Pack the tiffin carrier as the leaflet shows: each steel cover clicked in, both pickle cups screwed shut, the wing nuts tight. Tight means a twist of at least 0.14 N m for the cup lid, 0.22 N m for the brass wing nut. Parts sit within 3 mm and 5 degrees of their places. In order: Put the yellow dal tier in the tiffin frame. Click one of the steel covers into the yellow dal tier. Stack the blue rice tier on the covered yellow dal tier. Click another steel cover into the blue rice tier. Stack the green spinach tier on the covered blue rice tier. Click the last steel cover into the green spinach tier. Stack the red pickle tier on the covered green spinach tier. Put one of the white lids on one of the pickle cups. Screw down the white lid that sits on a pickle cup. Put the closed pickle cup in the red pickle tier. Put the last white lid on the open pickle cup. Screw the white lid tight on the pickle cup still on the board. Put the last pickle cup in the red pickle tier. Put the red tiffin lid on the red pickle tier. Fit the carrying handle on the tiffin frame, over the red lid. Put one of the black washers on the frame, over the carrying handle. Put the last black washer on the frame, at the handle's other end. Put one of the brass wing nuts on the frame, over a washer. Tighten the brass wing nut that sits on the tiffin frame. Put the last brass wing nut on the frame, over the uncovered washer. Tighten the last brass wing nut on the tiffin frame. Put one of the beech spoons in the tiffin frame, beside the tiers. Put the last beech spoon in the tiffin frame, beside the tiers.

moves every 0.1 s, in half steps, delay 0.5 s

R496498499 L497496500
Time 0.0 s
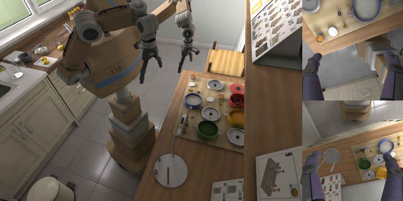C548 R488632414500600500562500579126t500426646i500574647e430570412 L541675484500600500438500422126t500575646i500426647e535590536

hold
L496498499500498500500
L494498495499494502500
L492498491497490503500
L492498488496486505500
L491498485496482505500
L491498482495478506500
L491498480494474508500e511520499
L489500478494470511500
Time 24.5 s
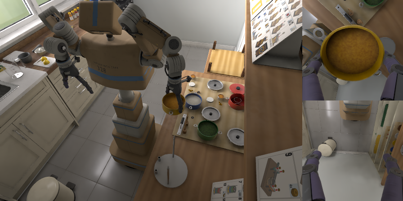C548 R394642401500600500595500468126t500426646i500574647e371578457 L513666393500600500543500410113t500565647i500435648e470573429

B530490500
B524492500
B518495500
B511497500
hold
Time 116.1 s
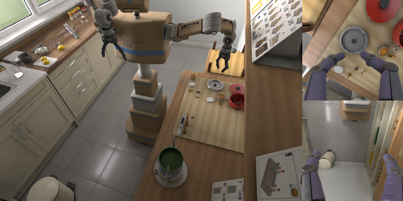C548 R430642471500600500595500469126t500426646i500574647e406578527 L608697499500600500537500407031t500524646i500477646e567601473

L496584492
L495574493
L495550496
L496524499498502499500
hold
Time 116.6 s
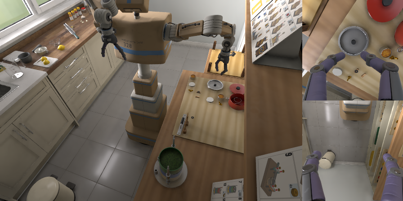C548 R430642471500600500595500469126t500426646i500574647e406578527 L607705498500600500537500407031t500524646i500477646e569604472

hold
R499498504
L497500503
L495518503
L492538504
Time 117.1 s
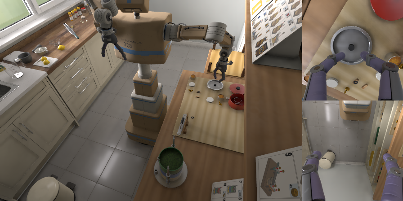C548 R430642471500600500595500469126t500426646i500574647e406578527 L607720496500600500537500407031t500524646i500477646e574613471

L493548505
L495548506
L497536503
L497522500
L497510503
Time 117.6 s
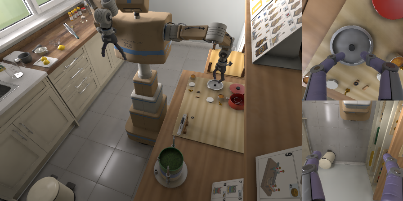C548 R430642471500600500595500469126t500426646i500574647e406578527 L606723496500600500537500407031t500524646i500477646e575614471

L497500503
hold
Lt500494500i500505500
Lt500488500i500512500
Lt500488500
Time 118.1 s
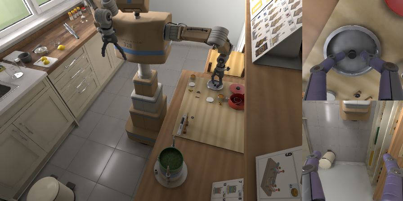C548 R430642471500600500595500469126t500426646i500574647e406578527 L605733496500600500537500407031t500524646i500477646e579621473

Lt500496499i500506499
Lt500492496i500513494
Lt500487493i500520490
hold
Lt500486495i500519492
Lt500487495
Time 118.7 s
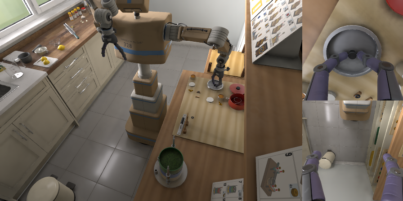C548 R430642471500600500595500469126t500426646i500574647e406578527 L605733496500600500537500407015t500516646i500484647e579621473

hold
hold
L494472495
L486448483
L469432459500502500500
L455426438e423438468
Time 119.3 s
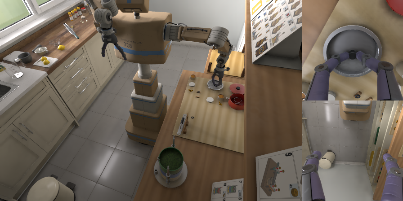C548 R430642471500600500595500469126t500426646i500574647e406578527 L605733496500600500537500407012t500514645i500486646e579621473

L450426428500502500500e415436474
L450426425500502500500
L450428428
L452428429500502503500
L449426427499504502500
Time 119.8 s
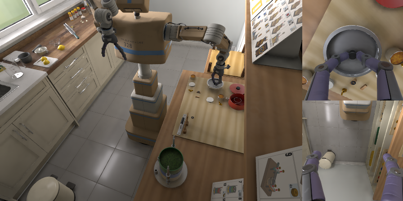C548 R430642471500600500595500468126t500426646i500574647e406578527 L601723490500600500536500407012t500514645i500486646e572614469

L449426427
L450428428500502500500
L450426428e446464525
L452428429500502503500
L451426427
